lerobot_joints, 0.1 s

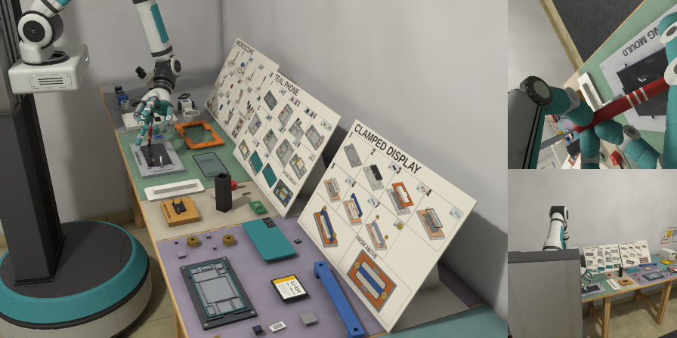R joints 8 40 126 -71 59 50, 385 -251 106, -26 -78 -56, 94 -7 -33, 7, tips 0 -13 131, 90 -29 145, 6 9 132, -8 8 131, -90 -29 145. Torso joints 680. Base. Camera 463 -1791 747, 14 88 -46, 99 -16 -1
{"j1.pos": 8.1, "j2.pos": 40.2, "j3.pos": 125.7, "j4.pos": -71.0, "j5.pos": 59.2, "j6.pos": 50.1, "grip.pos": 4, "thumb_x.pos": 0.0, "thumb_y.pos": -12.5, "thumb_z.pos": 131.2, "index_x.pos": 89.5, "index_y.pos": -29.4, "index_z.pos": 145.0, "middle_x.pos": 5.7, "middle_y.pos": 8.5, "middle_z.pos": 131.8, "ring_x.pos": -8.1, "ring_y.pos": 7.6, "ring_z.pos": 131.2, "little_x.pos": -89.5, "little_y.pos": -29.5, "little_z.pos": 145.0, "t1.pos": 680.2, "forward.pos": 0.0, "left.pos": 0.0, "turn_left.pos": 0.0}

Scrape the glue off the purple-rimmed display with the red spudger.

{"j1.pos": 12.9, "j2.pos": 40.9, "j3.pos": 123.7, "j4.pos": -74.5, "j5.pos": 58.1, "j6.pos": 48.2, "grip.pos": 0, "thumb_x.pos": 0.0, "thumb_y.pos": 0.6, "thumb_z.pos": 122.6, "index_x.pos": 89.3, "index_y.pos": -29.4, "index_z.pos": 145.2, "middle_x.pos": 4.1, "middle_y.pos": -6.7, "middle_z.pos": 119.7, "ring_x.pos": -1.9, "ring_y.pos": -7.9, "ring_z.pos": 115.2, "little_x.pos": -89.3, "little_y.pos": -29.4, "little_z.pos": 145.2, "t1.pos": 680.2, "forward.pos": 0.1, "left.pos": -0.1, "turn_left.pos": 0.0}
